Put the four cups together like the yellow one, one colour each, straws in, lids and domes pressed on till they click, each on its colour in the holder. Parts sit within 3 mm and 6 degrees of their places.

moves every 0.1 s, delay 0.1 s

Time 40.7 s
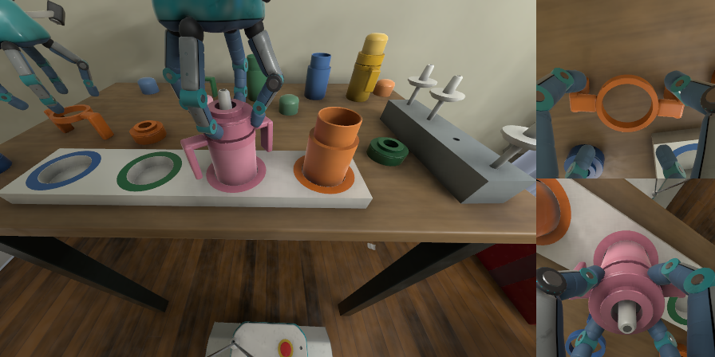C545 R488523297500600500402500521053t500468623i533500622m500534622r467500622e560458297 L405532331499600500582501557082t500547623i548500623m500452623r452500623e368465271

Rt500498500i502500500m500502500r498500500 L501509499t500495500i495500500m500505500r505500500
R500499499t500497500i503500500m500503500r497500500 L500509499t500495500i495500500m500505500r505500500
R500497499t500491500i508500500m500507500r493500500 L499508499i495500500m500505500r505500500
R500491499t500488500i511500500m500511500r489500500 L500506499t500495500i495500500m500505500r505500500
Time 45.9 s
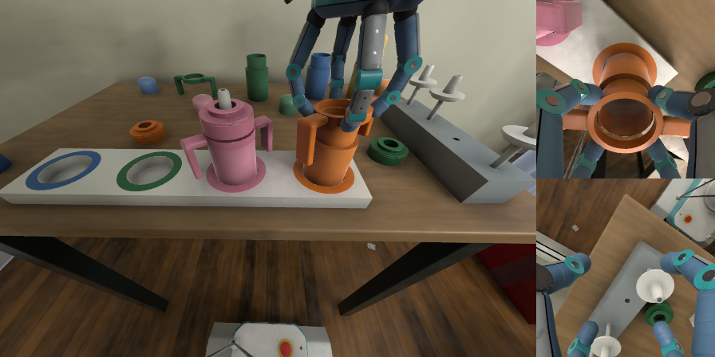C545 R585512293500600500402500521078t500454623i546500623m500545623r455500623e640447247 L520521297507599491510508599056t500534623i534500623m500465623r465500623e444464300

L501501498506500504500
L501501498508500507500
L501500498505501505500
Lm499520494
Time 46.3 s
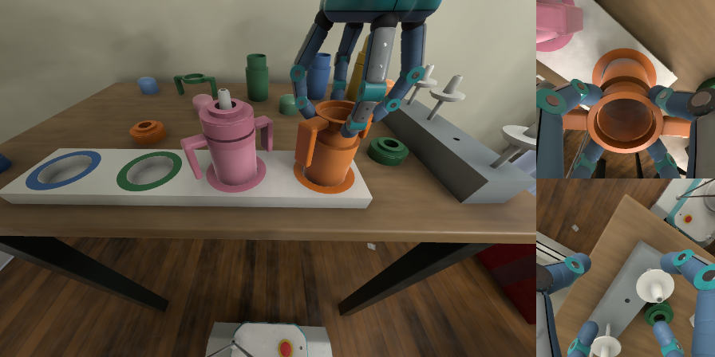C545 R585512293500600500402500522078t500454623i546500623m500545623r455500623e640447247 L520522297500600500510501599056t500534623i534500623m500465623r465500623e448461300

Lm499520494
Lm499520494
L500499499m499520494
L499503500m499520494
L499508500m499520494
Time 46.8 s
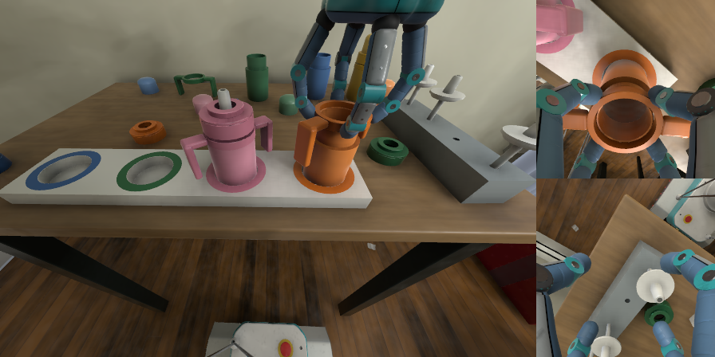C545 R585512293500600500402500521078t500454623i546500623m500545623r455500623e640447247 L520522297500600499510501599056t500534623i534500623m500465623r465500623e448462300

L499510500m499520494
L500509500m499520494
L500507500m499520494
L500504499m498520494
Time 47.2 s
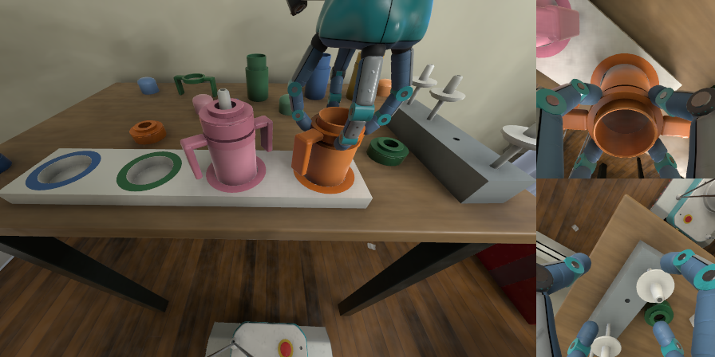C545 R585512293500600500402500521078t500454623i546500623m500545623r455500623e640447247 L520527297500600499511501599056t500534623i534500623m500465623r465500623e448464300

Lm498520494
Lm498520494
Lm498520494
Lm498520494
Rt500504501i496500500m500496501r503500501 Lt500490497i486500496m499516496r516500495
Rt500504500i494500499m500494500r506500500 Lt500496499i495500499m500505499r505500499
Rt500503500i497500500m500497500r503500500 L500498500t500501500i501500500m500499500r499500500
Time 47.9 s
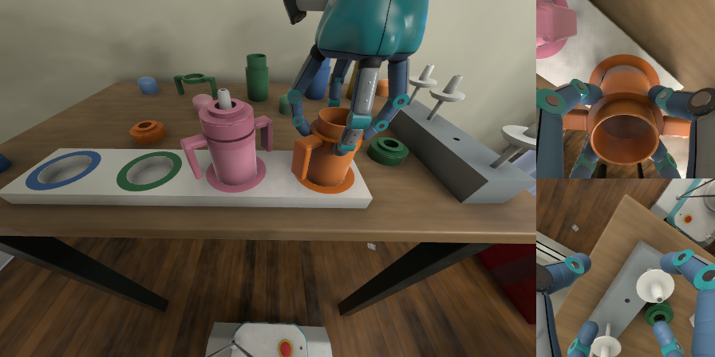C545 R585512293500600500402500521075t500456623i544500623m500544623r456500623e640447247 L520528297500600499510501599056t500534623i535500623m500464623r465500623e448464300

Rt500505499i494500499m500493499r507500499 Lt500502500i502500500m500498500r498500500
Rt500501500i500500501m500501500r499500500 L500498499t500503500i503500500m500497500r497500500
Rm500501500 L500497499t500504500i504500500m500496500r496500500
L500495499t500509500i509500500m500491500r491500500
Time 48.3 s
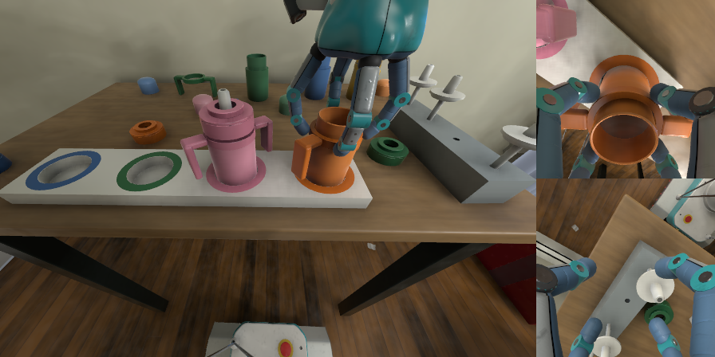C545 R585512293500600500402500521067t500460623i540500623m500540623r460500623e640447247 L520527297500600499510501599062t500537623i537500623m500462623r462500623e448464300

Rt500499500 L499488500m500493500
Ri500500499 L497480502t500506500
L491476508
R498499499 L484477516r499500500
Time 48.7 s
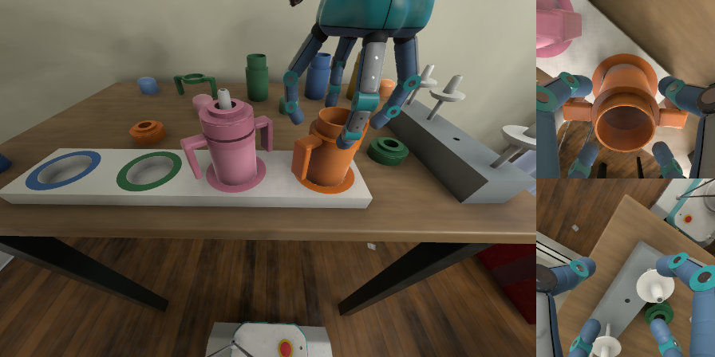C545 R585512293500600500402500521070t500459623i541500623m500541623r458500623e640447247 L519521298500600499510501599077t500545623i545500623m500455623r455500623e446460300

R488501499 L474484525
R478503499 L468490532
R474504499500499500500 L465497535
R477504499 L464501536
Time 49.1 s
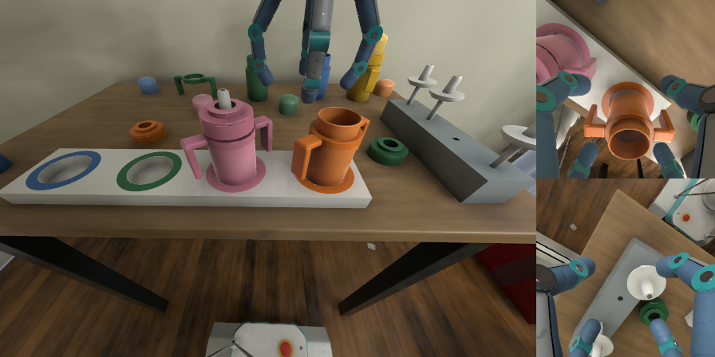C545 R578513293500600500402500521070t500458623i541500623m500541623r458500623e637449253 L507516310500600499510501599077t500545623i546500623m500454623r454500623e434458301

R486502499 L464504536
L465507535
L466509535
L466510535
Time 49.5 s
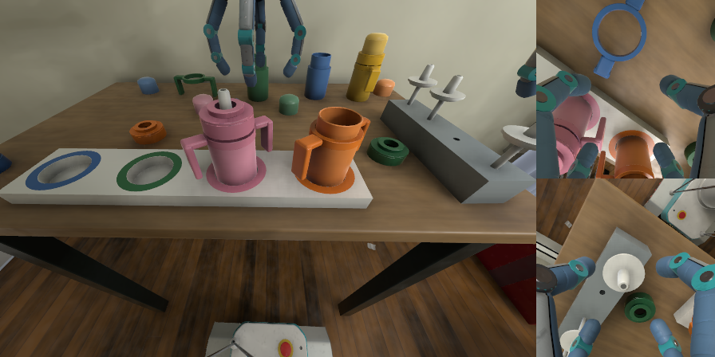C545 R573515293500600500402500521070t500458623i541500623m500541623r458500623e636450257 L491519326500600499510501599077t500545623i546500623m500454623r454500623e423460301

L465510534501499500500
L465512534
L466513534
L467514534
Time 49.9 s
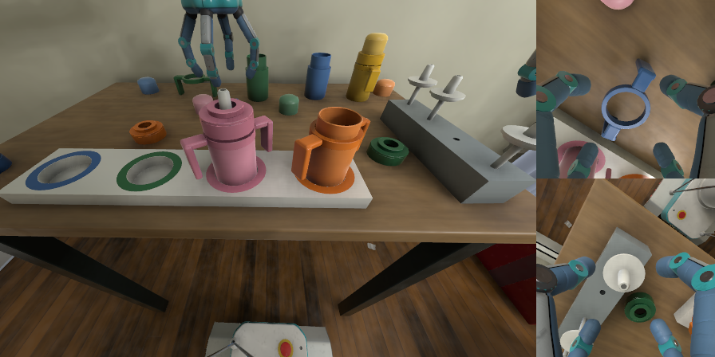C545 R573515293500600500402500521070t500458623i541500623m500541623r458500623e636450257 L476524342500600500510500600077t500545623i546500623m500454623r454500623e417464301

L468515533
L470516529
L478514522
L486511514
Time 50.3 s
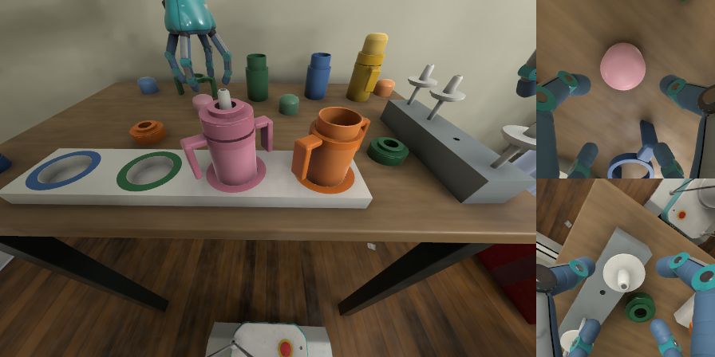C545 R573515293500600500402500521070t500458623i541500623m500541623r458500623e636450256 L462532356500600500510500600077t500545623i546500623m500454623r454500623e417469300

L494506506
hold
L500498499
hold
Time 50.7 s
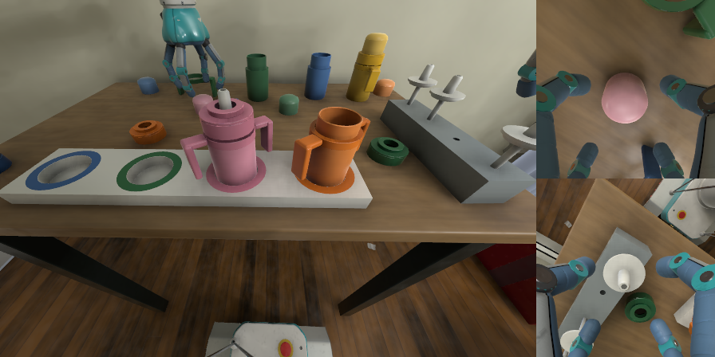C545 R573515293500600500402500521070t500458623i541500623m500541623r458500623e636450257 L460534359500600500510500600077t500545623i546500623m500454623r454500623e418470301

Lt500496500i496500500m500504500r504500500
L500502499t500495500i495500500m500505500r505500500
L500505499t500495500i495500500m500505500r505500500
L500509499t500495500i495500500m500505500r505500500
L499512499t500495500i495500500m500505500r505500500
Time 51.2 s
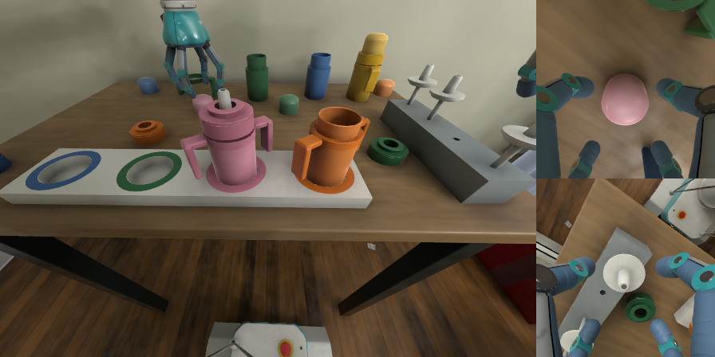C545 R573515293500600500402500521070t500458623i541500623m500541623r458500623e636450257 L460536359500600500510500600069t500541623i542500623m500459623r459500623e418471300

L499513499t500495500i495500500m500505500r505500500
L500512499t500495500i495500500m500505500r505500500
L501510499t500495500i495500500m500505500r505500500
L500508499t500495500i495500500m500505500r505500500
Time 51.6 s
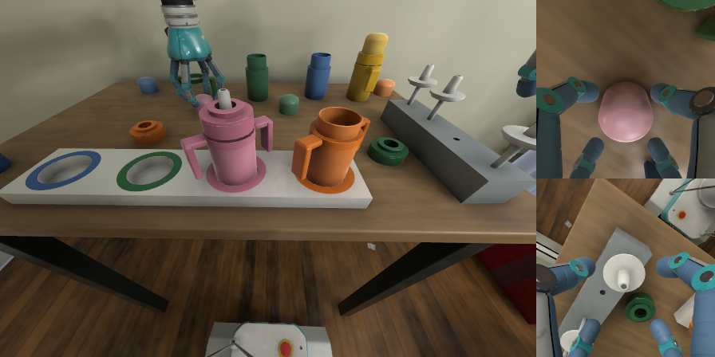C545 R573515293500600500402500521070t500458623i541500623m500541623r458500623e636450257 L460542359500600500510500600057t500535623i536500623m500464623r464500623e419474300

L500504500t500495500i495500500m500505500r505500500
L500501500t500495500i496500500m500505500r505500500
Lt500495500i496500500m500505500r505500500
Lt500495500i496500500m500505500r505500500
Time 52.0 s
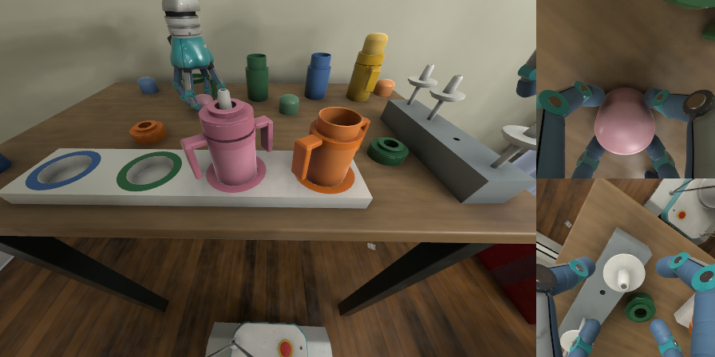C545 R573515293500600500402500521070t500458623i541500623m500541623r458500623e636450257 L460545359500600500510500600046t500529623i531500623m500469623r469500623e420475300

Lt500501500i496500500m500499500r502500500
Lt500501500i496500500r500500499
L500498499t500492498i491500498m500511497r511500497
L500491499t500481492i477500490m500526489r525500489
L501482497t500473486i466500480m500537480r537500479
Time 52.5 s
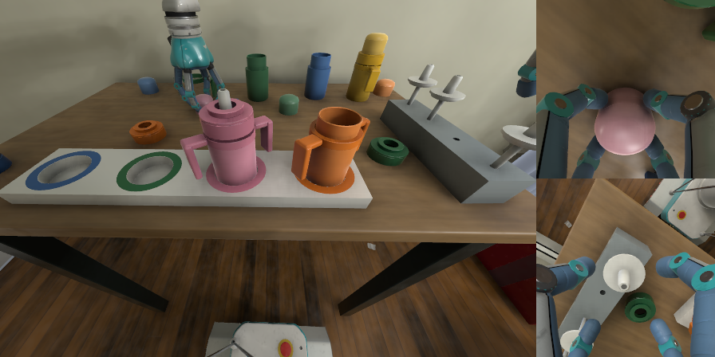C545 R573515293500600500402500521070t500458623i541500623m500541623r458500623e636450256 L460544359500600500510500600043t500527623i528500623m500470623r471500623e420475300

L505471489t500473485i464500478m500537478r537500478
L509464479500501500500
L513462470t500475487m500535479
L516465463500501500500
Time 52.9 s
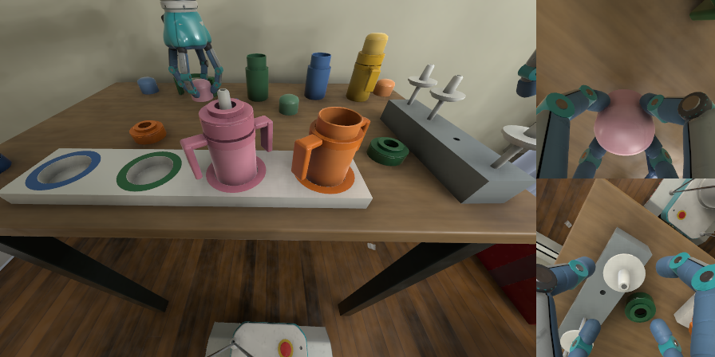C545 R573515293500600500402500521070t500458623i541500623m500541623r458500623e636450257 L463531353500600500510500599038t500525622i526500622m500473622r473500622e413466300

L518468459
L519470457499501500500
L519473455499502500500
L520475455
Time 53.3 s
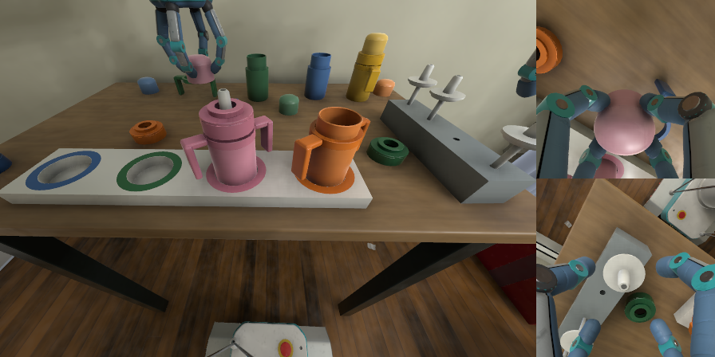C545 R573515293500600500402500521070t500458623i541500623m500541623r458500623e636450257 L471518335500600500512500599039t500525622i526500622m500473622r473500622e408459298

L521478454499501500500
L521480453499501500500
L522483452500502500500
L522487453
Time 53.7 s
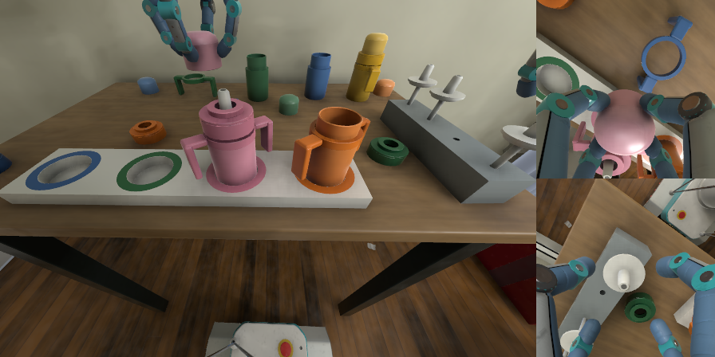C545 R573515293500600500402500521070t500458623i541500623m500541623r458500623e636450257 L481508312500600500514500599039t500525622i526500622m500473622r473500622e410453298

L519494458499501500500
L515502467499501500500
L509510480
L503514491
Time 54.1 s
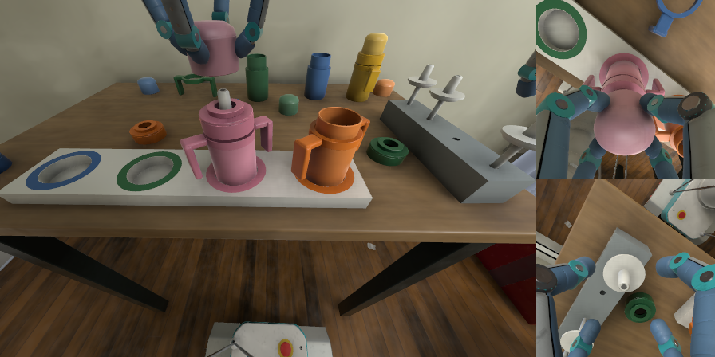C545 R573515293500600500402500521070t500458623i541500623m500541623r458500623e636450257 L487508298500600500516500599039t500525622i526500622m500472622r473500622e415453300

L500510497
L500503500
hold
hold
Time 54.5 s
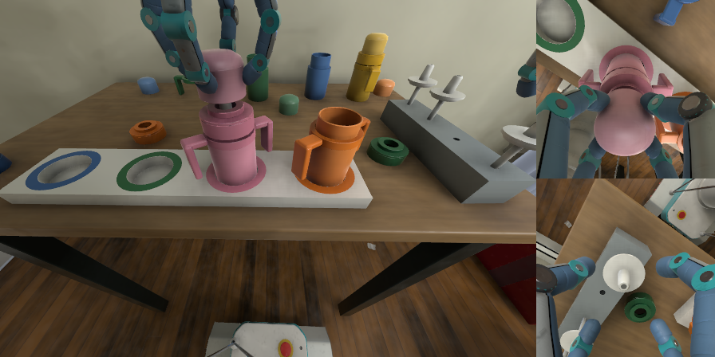C545 R573515293500600500402500521070t500458623i541500623m500541623r458500623e636450257 L488512297500600500516500599040t500525622i526500622m500472622r473500622e416455300

L498502502495500496500
L497505505491500493500
L496505504493500495500
L499503501497500498500i466500480
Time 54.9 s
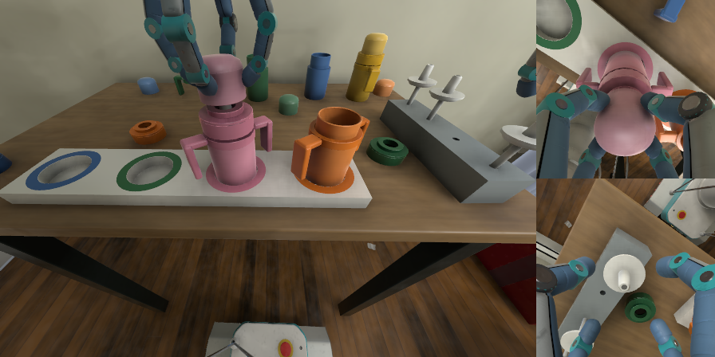C545 R573515293500600500402500521070t500458623i541500623m500541623r458500623e636450257 L487514298506599491516508598040t500526623i526500622m500472622r473500622e412459299

L501501498499500499500
L502500497
L501500497501500501500
L501500497503500502500
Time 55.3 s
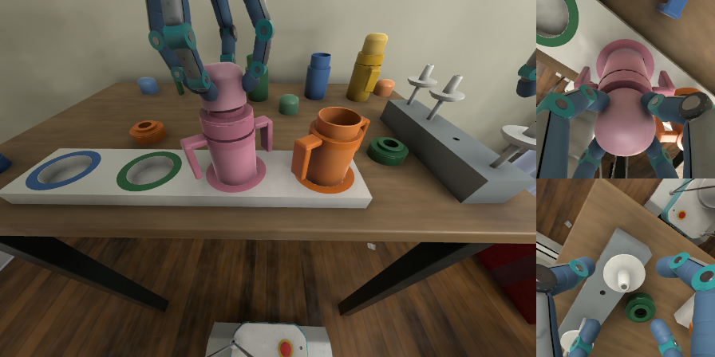C545 R573515293500600500402500521070t500458623i541500623m500541623r458500623e636450257 L487515298507599490516509598040t500526623i527500622m500472622r473500622e412459299

L502500497506500504500
L502500497508500506500
L501500498506500504500
hold
